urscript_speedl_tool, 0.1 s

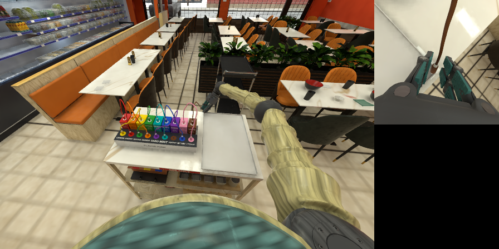R 151 728 889, -48 87 -12, -42 -10 90, 27. Base. Head -11 46. Camera 1686, 0 72 70, 100 0 0

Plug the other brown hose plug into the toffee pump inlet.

speedl(in_tool([0.002, 0.000, 0.048, 0.00, 0.00, 0.00]), a=5)
rq_move(193)
set_base([0.000, 0.000, 0.00])
set_head([0.00, 0.00])
